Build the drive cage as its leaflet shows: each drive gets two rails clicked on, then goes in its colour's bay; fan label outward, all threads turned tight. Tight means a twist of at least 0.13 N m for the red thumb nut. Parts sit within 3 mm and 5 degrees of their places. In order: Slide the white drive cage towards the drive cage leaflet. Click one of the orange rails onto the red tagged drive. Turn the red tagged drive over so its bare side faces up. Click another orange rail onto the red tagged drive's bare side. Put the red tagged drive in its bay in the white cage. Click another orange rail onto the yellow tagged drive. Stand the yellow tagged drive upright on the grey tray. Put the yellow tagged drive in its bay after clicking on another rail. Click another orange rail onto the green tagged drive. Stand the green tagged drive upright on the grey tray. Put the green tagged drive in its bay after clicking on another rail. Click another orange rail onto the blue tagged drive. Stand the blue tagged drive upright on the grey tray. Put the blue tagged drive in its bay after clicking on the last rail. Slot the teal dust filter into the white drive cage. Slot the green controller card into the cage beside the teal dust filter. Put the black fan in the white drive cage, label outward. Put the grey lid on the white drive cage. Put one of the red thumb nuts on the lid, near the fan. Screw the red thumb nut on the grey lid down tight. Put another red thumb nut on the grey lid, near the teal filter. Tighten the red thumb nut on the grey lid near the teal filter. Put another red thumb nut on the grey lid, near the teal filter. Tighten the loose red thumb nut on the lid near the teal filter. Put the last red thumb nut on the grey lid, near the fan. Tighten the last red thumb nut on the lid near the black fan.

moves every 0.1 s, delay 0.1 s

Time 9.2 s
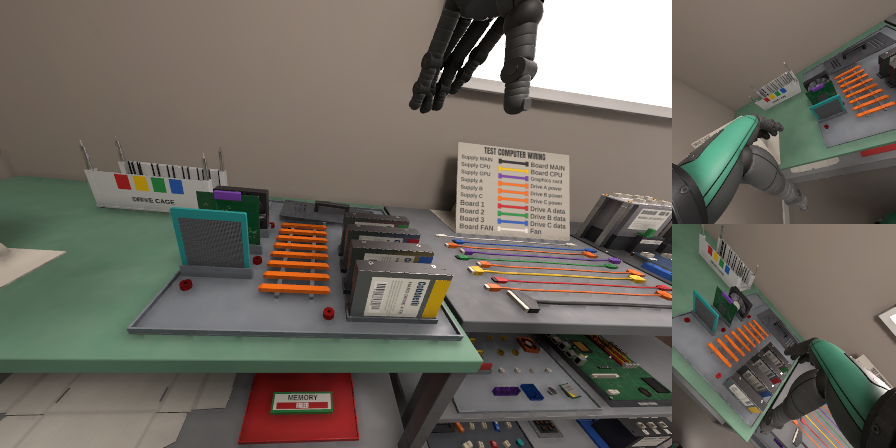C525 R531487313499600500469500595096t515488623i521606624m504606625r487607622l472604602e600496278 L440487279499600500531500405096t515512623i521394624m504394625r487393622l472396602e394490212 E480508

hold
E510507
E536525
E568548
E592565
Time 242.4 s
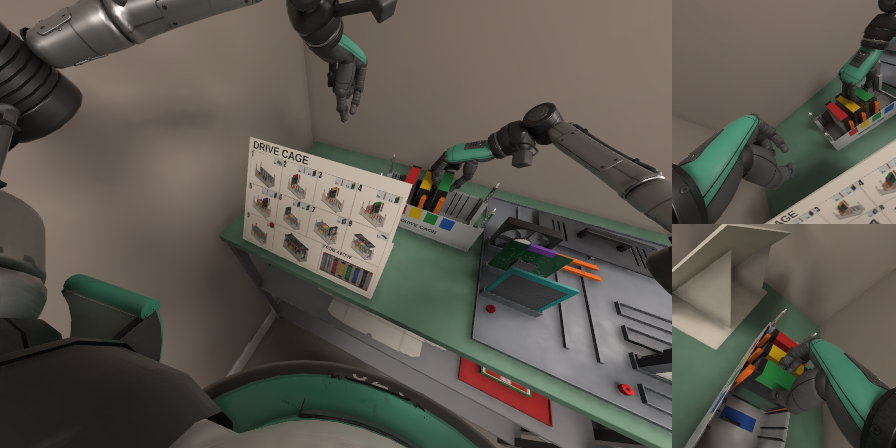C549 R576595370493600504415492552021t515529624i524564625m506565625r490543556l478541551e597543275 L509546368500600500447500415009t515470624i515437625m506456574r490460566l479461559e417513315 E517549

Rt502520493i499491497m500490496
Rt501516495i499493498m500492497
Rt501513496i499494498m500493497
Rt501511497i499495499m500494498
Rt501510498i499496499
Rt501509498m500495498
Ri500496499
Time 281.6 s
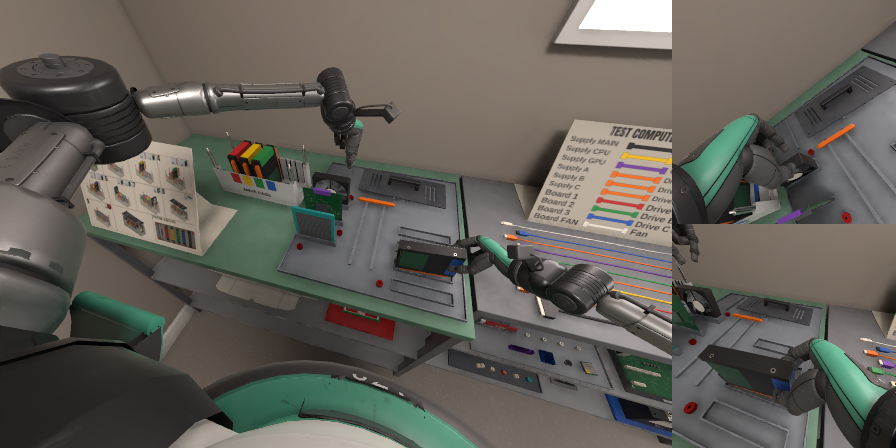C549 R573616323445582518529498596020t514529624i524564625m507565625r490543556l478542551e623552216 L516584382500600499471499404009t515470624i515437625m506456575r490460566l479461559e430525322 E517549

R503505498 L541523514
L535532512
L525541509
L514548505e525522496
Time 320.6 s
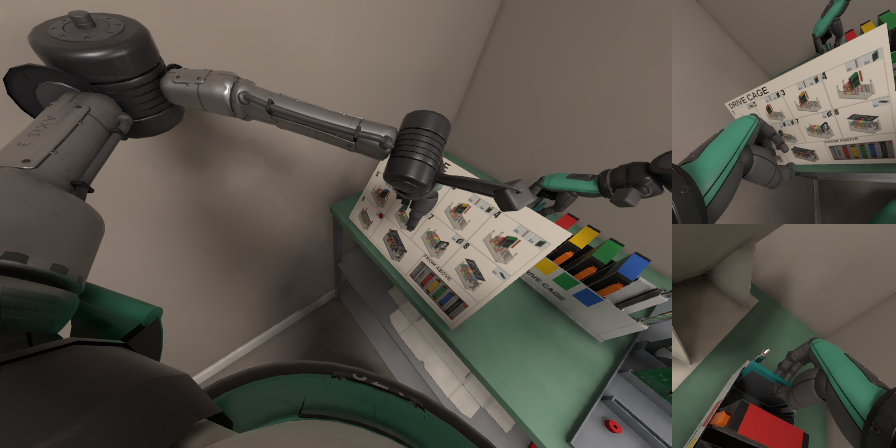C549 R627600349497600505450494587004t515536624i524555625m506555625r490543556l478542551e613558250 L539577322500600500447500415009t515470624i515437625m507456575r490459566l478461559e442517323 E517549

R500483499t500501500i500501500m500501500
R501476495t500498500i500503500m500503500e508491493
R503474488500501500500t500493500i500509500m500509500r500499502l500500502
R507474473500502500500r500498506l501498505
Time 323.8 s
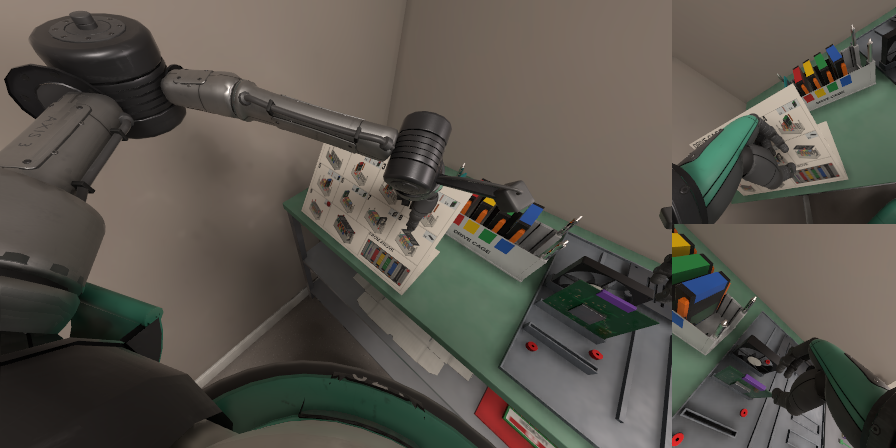C548 R638584292509599490574500567022t514528624i524565625m506565625r490540566l479539559e620511200 L539577323499600501447500415009t515470624i515437625m507456575r490459566l478461559e440517325 E517549

hold
hold
hold
hold
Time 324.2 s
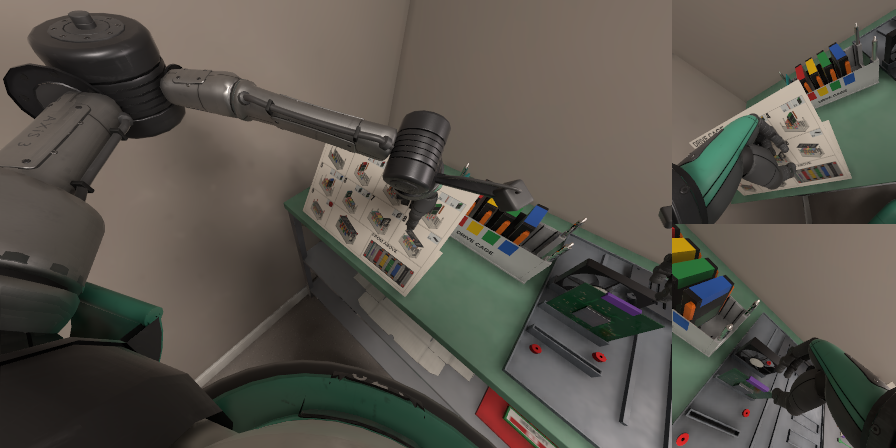C549 R638583291510599490574500567022t514528624i524565625m506565625r490540566l479539559e623511197 L539577322500600500447500415009t515470624i515437625m507456575r490459566l478461559e443517323 E517549

hold
hold
R496509503
R496519504500499500500t501502500m500499500
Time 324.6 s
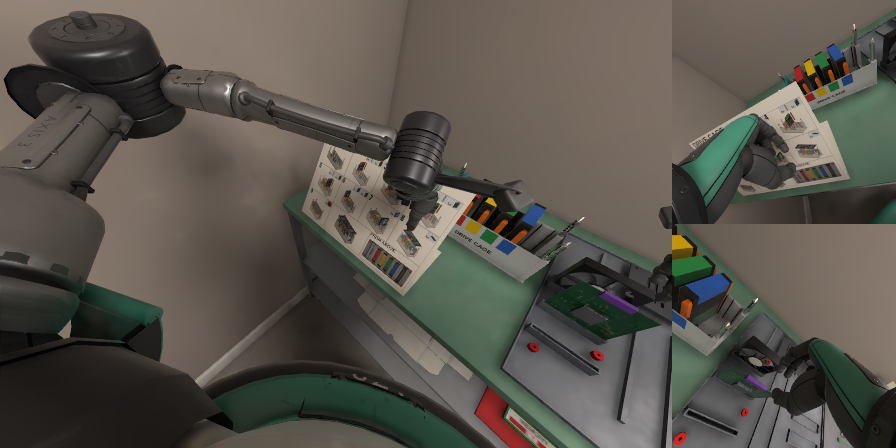C549 R638584291510599490574500567022t514528624i524565625m506565625r490540566l479539559e622511197 L539577322500600500447500415009t515470624i515437625m507456575r490459566l478461559e443517323 E517549

R497524504t501507499i500498500m500497499r500500498l500500498
R498522504500499500500t501500500i500501500m501500500r500500501l500499500
R498513502500499500500t500504500i500498500m500498500r500500499l500500499
Rt500497501i500500501m500501501r500500501l500500501
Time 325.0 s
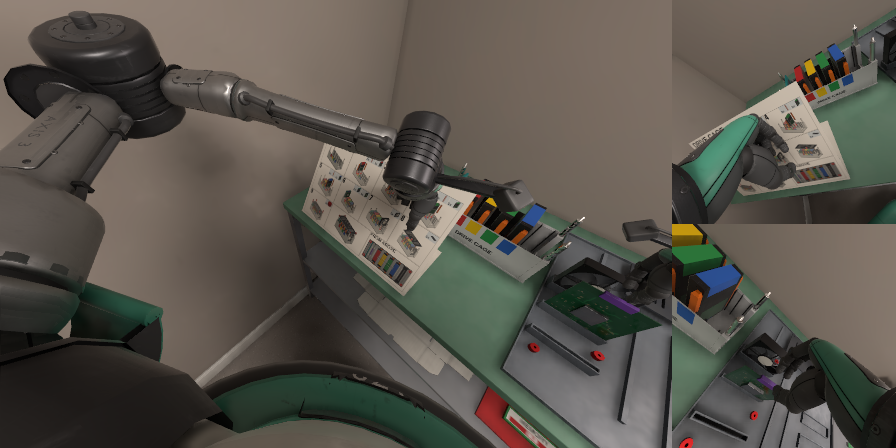C549 R636593293509599489573500568018t515531624i524565625m506564624r490540565l479539559e624518200 L539577322500600500447500415009t515470624i515437625m507456575r490459566l478461559e442517323 E517549

hold
Ri500501500
R500500500
hold
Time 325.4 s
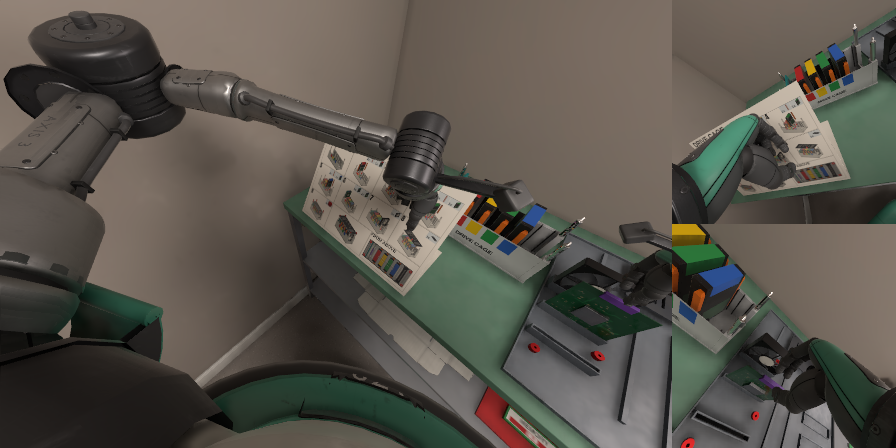C549 R636593293510599490573500569020t515529624i524564625m506564625r490540566l479539559e624518200 L539577322500600500447500415009t515470624i515437625m507456575r490459566l478461559e443517323 E517549

hold
hold
R500500499
R501500499
hold
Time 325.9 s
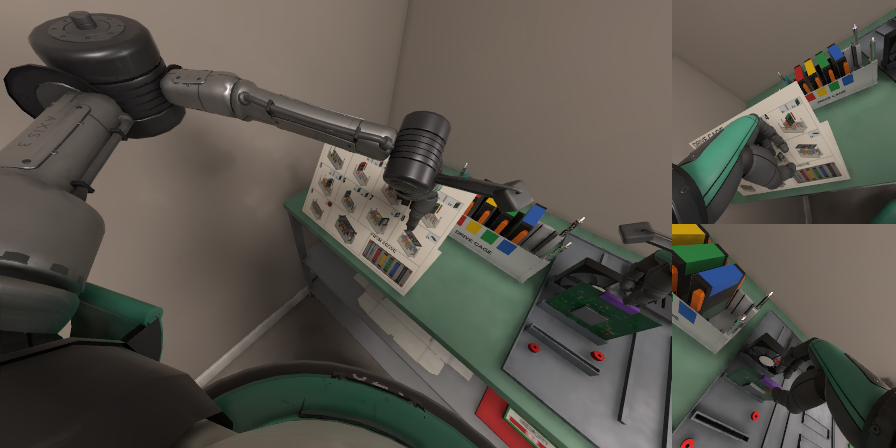C549 R636594293510599490573500569020t515529624i524565625m506564625r490540566l479539559e624518200 L539577322500600500447500415009t515470624i515437625m507456575r490459566l478461559e442517323 E517549

hold
hold
R500504499t500501500i500499500
R501510498501499500500
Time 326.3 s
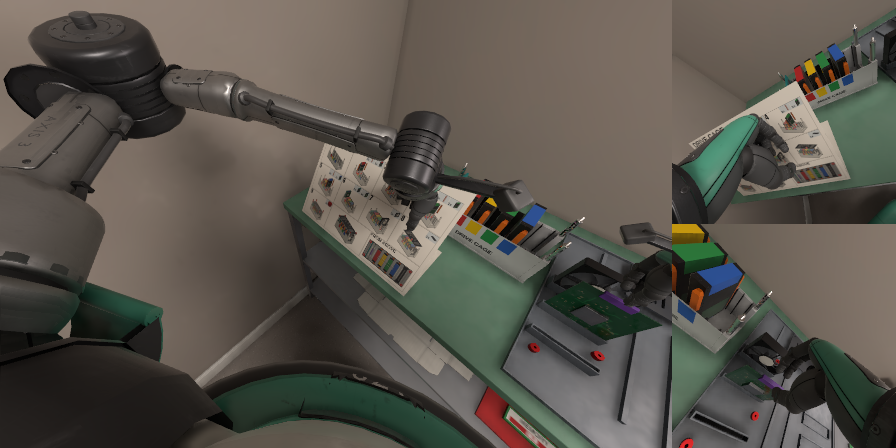C549 R637594293510599490573500569020t515529624i524565625m506564625r490540566l479539559e624518200 L539577322500600500447500415009t515470624i515437625m507456575r490459566l478461559e442517323 E517549

R501512498m500499500
R500510499
R500509500
R500508500
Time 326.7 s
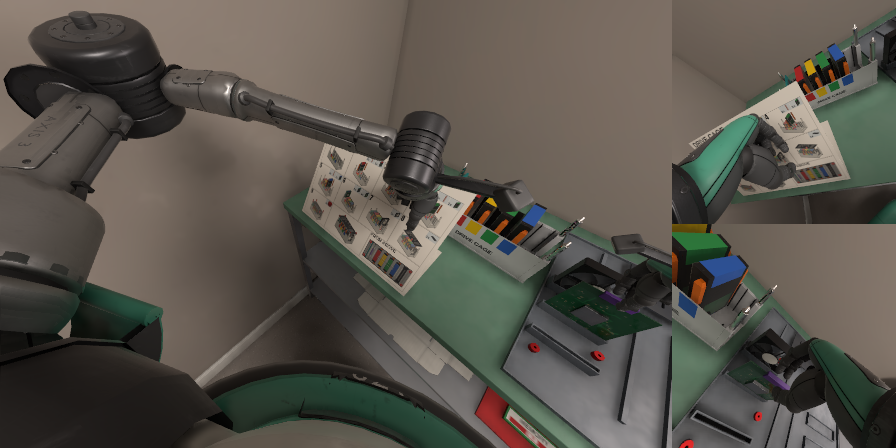C549 R637599292510599490572500569019t515530624i524564625m506564625r490540566l479539559e624519200 L539577322500600500447500415009t515470624i515437625m507456575r490459566l478461559e442517323 E517549

hold
Rt500502500i500498500m500497500
Rt500505500i500496500m500495500
Ri500496500m500495500
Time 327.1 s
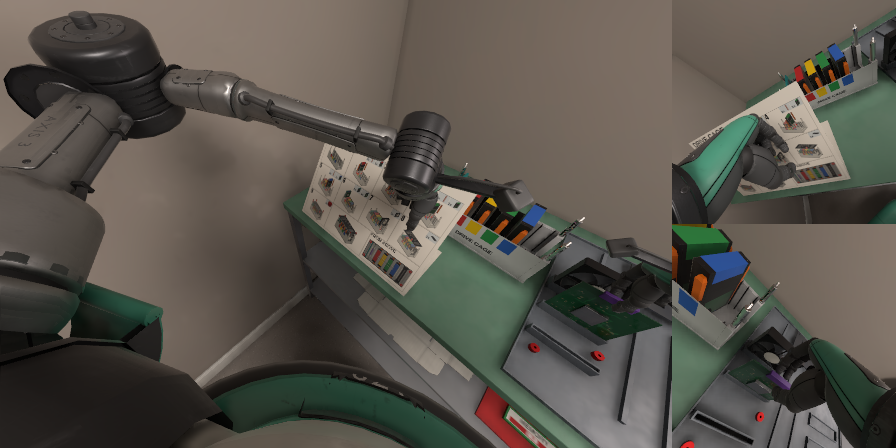C549 R637600292510599490572500569017t515531624i524563625m506562625r490540566l479539559e625520201 L539577322500600500447500415009t515470624i515437625m507456575r490459566l478461559e442517323 E517549

R500500500t500504500i500495500m500495500
Rt500504500i500495500m500495500
Rt500504500i500495500m500495500
Rt499502500i500495500m500499500
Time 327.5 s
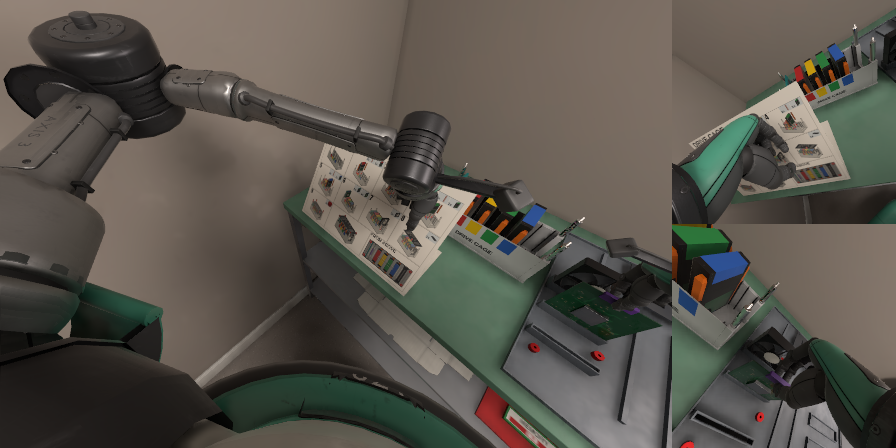C549 R637600292510599491572499569007t516535624i524558625m506557626r490540566l479539559e625520201 L539577322500600500447500415009t515470624i515437625m507456575r490459566l478461559e442517323 E517549

Ri500498500m500499499
Rt500507498i499498499m500497498
Rt501512496i499496498m500494497r500500497l500500498
R500499500t501515495i499494498m500493497l501500497
R500495500t501513495r500500497
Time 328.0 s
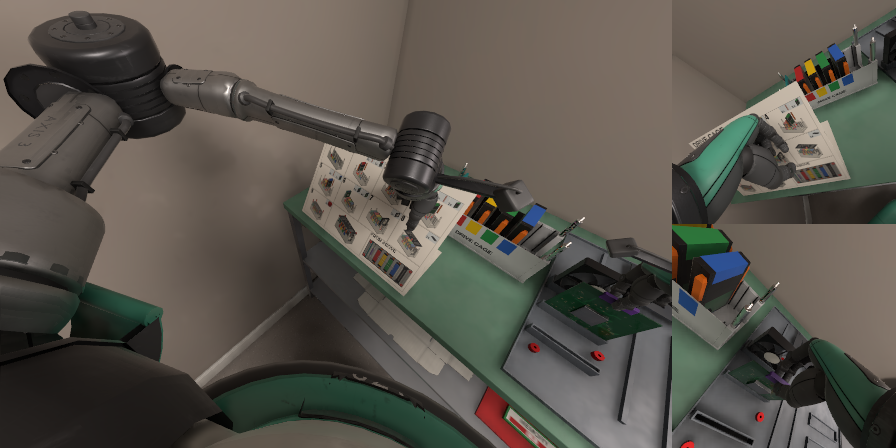C549 R637600292510599490572500569004t515537624i524556625m506556625r490540564l479539558e625520201 L539577322500600500447500415009t515470624i515437625m507456575r490459566l478461559e442517323 E517549

R500490500i498494498m499493497r500500497l501501497
R500485500r500500497
R500481500t501513496l500500498
R500480500r500500497l500500498
